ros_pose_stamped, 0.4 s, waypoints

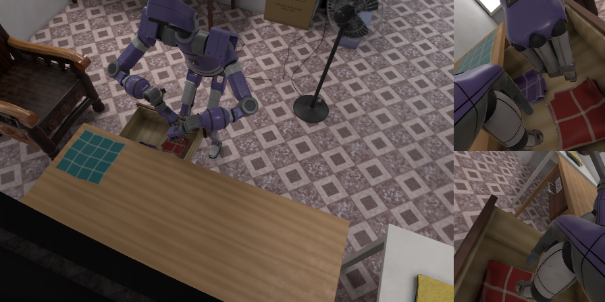R 387 34 805, 7 2 -100, 19 98 4, 14, tips 15 27 124, 15 67 125, 7 44 74, -10 40 66. L 467 93 804, 8 -2 -100, -20 98 -4, 14, tips 15 -26 125, 15 -67 125, 7 -44 75, -10 -41 66. Base. Camera 1194 678 2184, -48 -19 -86, -39 92 1
right_pose: {position: {x: 0.3871, y: 0.0338, z: 0.8049}, orientation: {x: 0.094, y: 0.995, z: 0.014, w: 0.034}}
right_gripper: {position: 0.0137}
right_thumb: {thumb_x: 0.0152, thumb_y: 0.0269, thumb_z: 0.1239}
right_index: {index_x: 0.0153, index_y: 0.0672, index_z: 0.1253}
right_middle: {middle_x: 0.0066, middle_y: 0.0439, middle_z: 0.0741}
right_ring: {ring_x: -0.0100, ring_y: 0.0398, ring_z: 0.0663}
left_pose: {position: {x: 0.4672, y: 0.0935, z: 0.8039}, orientation: {x: -0.101, y: 0.994, z: -0.015, w: 0.037}}
left_gripper: {position: 0.0138}
left_thumb: {thumb_x: 0.0150, thumb_y: -0.0264, thumb_z: 0.1246}
left_index: {index_x: 0.0149, index_y: -0.0668, index_z: 0.1254}
left_middle: {middle_x: 0.0066, middle_y: -0.0436, middle_z: 0.0746}
left_ring: {ring_x: -0.0099, ring_y: -0.0405, ring_z: 0.0663}
base: {forward: 0.0000, left: 0.0000, turn_left: 0.000}

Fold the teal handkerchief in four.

right_pose: {position: {x: 0.4408, y: -0.0604, z: 0.8615}, orientation: {x: 0.309, y: 0.950, z: 0.027, w: 0.027}}
right_gripper: {position: 0.0124}
right_index: {index_x: 0.0152, index_y: 0.0671, index_z: 0.1252}
right_middle: {middle_x: 0.0065, middle_y: 0.0433, middle_z: 0.0737}
right_ring: {ring_x: -0.0100, ring_y: 0.0399, ring_z: 0.0657}
left_pose: {position: {x: 0.4870, y: 0.0918, z: 0.8610}, orientation: {x: -0.306, y: 0.951, z: -0.031, w: 0.031}}
left_gripper: {position: 0.0137}
left_thumb: {thumb_x: 0.0151, thumb_y: -0.0265, thumb_z: 0.1246}
left_index: {index_x: 0.0153, index_y: -0.0665, index_z: 0.1260}
left_middle: {middle_x: 0.0065, middle_y: -0.0437, middle_z: 0.0748}
left_ring: {ring_x: -0.0099, ring_y: -0.0401, ring_z: 0.0661}
base: {forward: 0.0001, left: 0.0000, turn_left: 0.000}
